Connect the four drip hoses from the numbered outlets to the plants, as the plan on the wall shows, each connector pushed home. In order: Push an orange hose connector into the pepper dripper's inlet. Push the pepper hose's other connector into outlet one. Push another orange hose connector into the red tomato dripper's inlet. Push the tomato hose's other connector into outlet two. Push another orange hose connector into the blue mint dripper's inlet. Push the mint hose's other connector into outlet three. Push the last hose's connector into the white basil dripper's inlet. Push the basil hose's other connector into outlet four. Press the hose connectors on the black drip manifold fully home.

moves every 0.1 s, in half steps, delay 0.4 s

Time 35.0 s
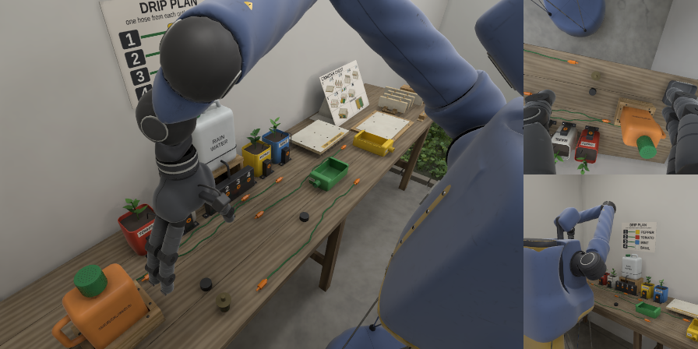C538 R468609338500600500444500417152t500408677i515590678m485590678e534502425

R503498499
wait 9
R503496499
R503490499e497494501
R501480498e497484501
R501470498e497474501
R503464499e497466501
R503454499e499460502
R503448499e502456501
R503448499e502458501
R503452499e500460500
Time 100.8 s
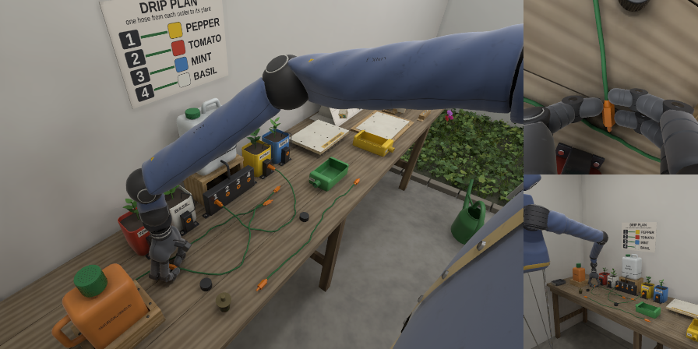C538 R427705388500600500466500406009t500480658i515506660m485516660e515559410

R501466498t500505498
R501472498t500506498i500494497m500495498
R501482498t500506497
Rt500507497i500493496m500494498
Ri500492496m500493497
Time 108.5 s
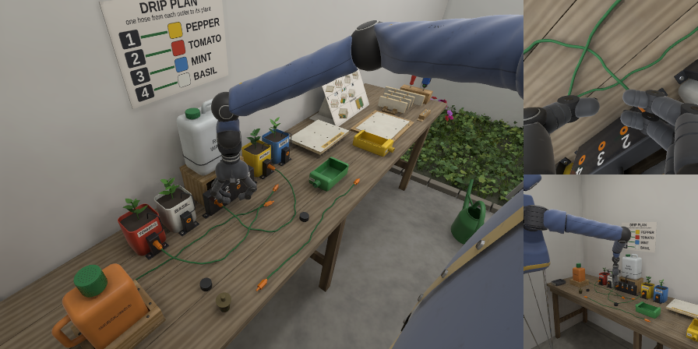C538 R475681448499600500400499497028t500474658i515524660m485525660e574550450

R576512571500528500500
R569528567500526500500
R561542558502524501500
R544550540502518501500e516528497
R528548524502512501500
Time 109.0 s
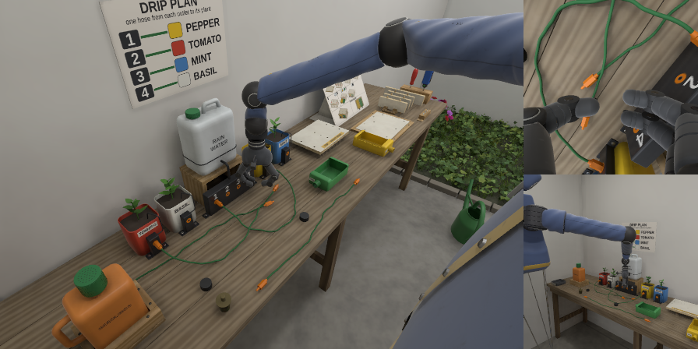C538 R498682471500600500403500526028t500474658i515524660m485525660e597551455

R511528510
hold
hold
hold
hold
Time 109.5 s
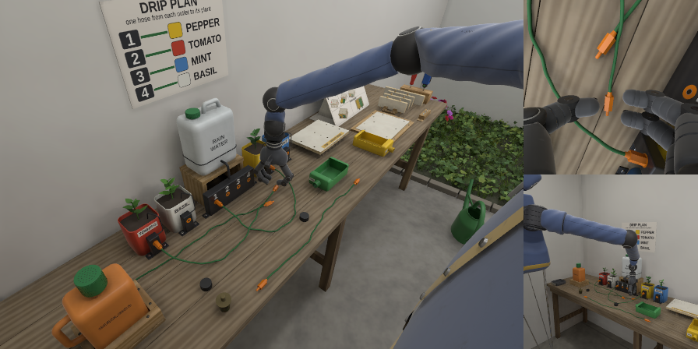C538 R511694483499600500409500543028t500474658i515524660m485525660e603557455

hold
R499514502501504498500
R501532504501506498500
R501538503501506498500
R501532503500504500500
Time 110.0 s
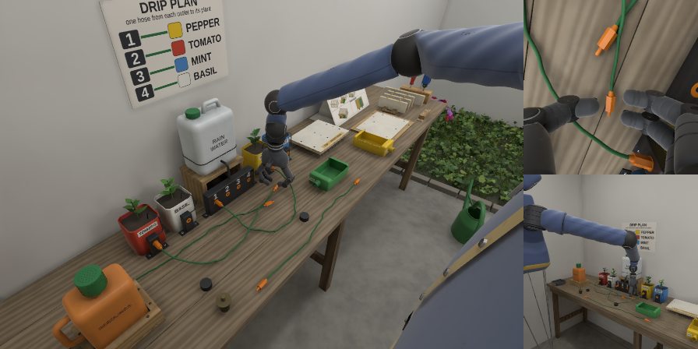C538 R511694483499600500409499542028t500474658i515524660m485525660e603557455

R500526500
R500520500
R499510496
hold
hold
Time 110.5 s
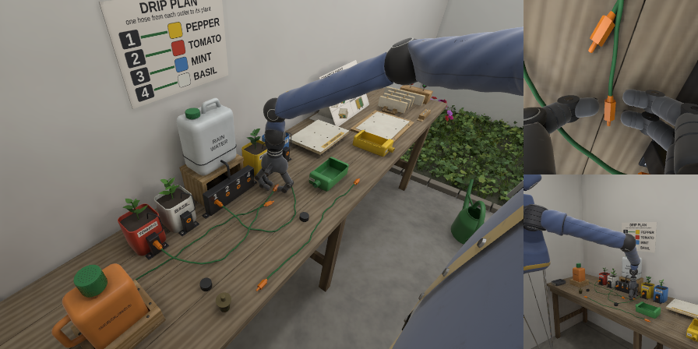C538 R512703485500600500411501546028t500474658i515524660m485525660e600562453

Rt500506500i500496500m500496500
hold
Ri500496500m500496500
Rt500503501i500496501m500496501
Ri500496501m500496501
Rt500502500i500495500m500496500
